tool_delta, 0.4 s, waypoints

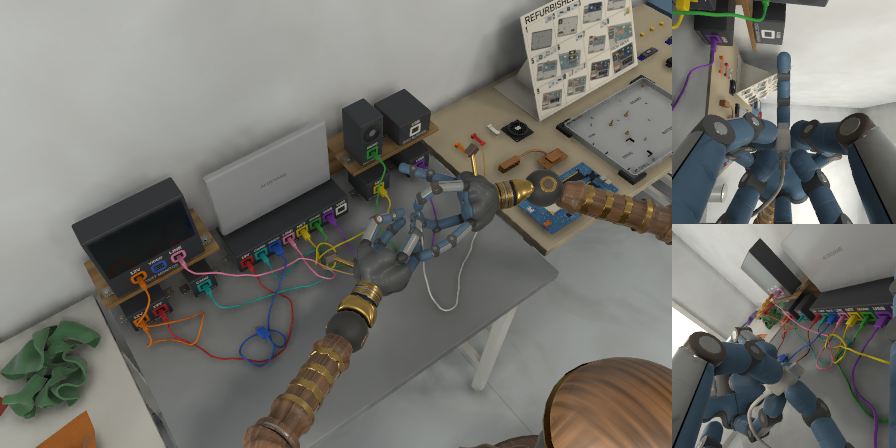R 120 995 782, -99 8 -13, 8 100 1, 11, tips 0 -15 161, 130 0 171, 0 16 161, -115 0 177. L 102 997 755, 46 -5 88, -68 -65 33, 25, tips 0 23 179, 22 0 179, 0 -22 179, -22 1 179. Base. Camera 1184, -4 80 60, 100 5 0

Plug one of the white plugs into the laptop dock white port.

R500500499500500500489t500509493i500500500m500485489r499500500 L493493506500500500501t500500500i500500500m500500500r500500500 B500500500
